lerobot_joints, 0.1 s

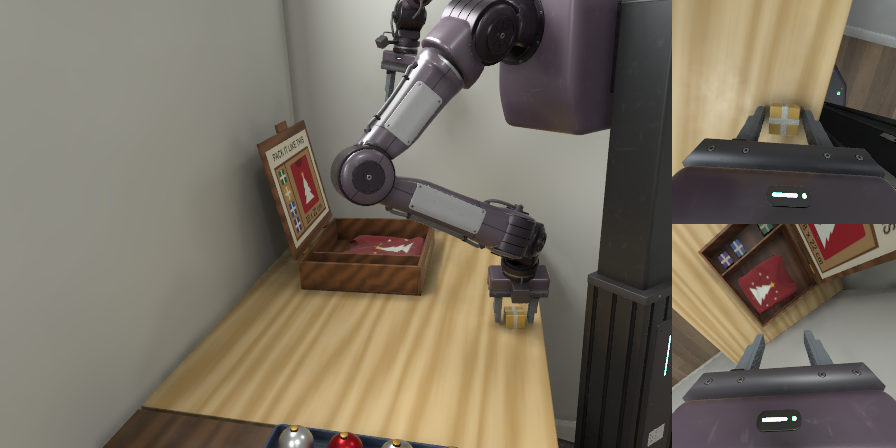R joints 117 2 -112 68 -69 29 -126, 574 42 421, 12 13 -98, 95 26 15, 56. L joints 12 49 -117 115 42 -53 33, 87 108 19, 22 -17 -96, -61 -80 0, 55. Torso joints 850. Base. Camera -635 876 604, 84 -43 -33, -48 -88 -8
{"right_j1.pos": 116.6, "right_j2.pos": 1.8, "right_j3.pos": -112.3, "right_j4.pos": 68.4, "right_j5.pos": -69.4, "right_j6.pos": 28.9, "right_j7.pos": -126.2, "right_grip.pos": 51, "left_j1.pos": 12.0, "left_j2.pos": 48.7, "left_j3.pos": -117.0, "left_j4.pos": 115.4, "left_j5.pos": 41.9, "left_j6.pos": -52.8, "left_j7.pos": 33.2, "left_grip.pos": 50, "t1.pos": 850.2, "forward.pos": 0.0, "left.pos": 0.0, "turn_left.pos": 0.0}

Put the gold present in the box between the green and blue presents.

{"right_j1.pos": 116.6, "right_j2.pos": 1.8, "right_j3.pos": -112.3, "right_j4.pos": 68.4, "right_j5.pos": -69.4, "right_j6.pos": 28.9, "right_j7.pos": -126.2, "right_grip.pos": 51, "left_j1.pos": 11.9, "left_j2.pos": 48.7, "left_j3.pos": -116.9, "left_j4.pos": 115.3, "left_j5.pos": 41.6, "left_j6.pos": -52.7, "left_j7.pos": 33.4, "left_grip.pos": 47, "t1.pos": 850.2, "forward.pos": 0.0, "left.pos": 0.0, "turn_left.pos": 0.0}
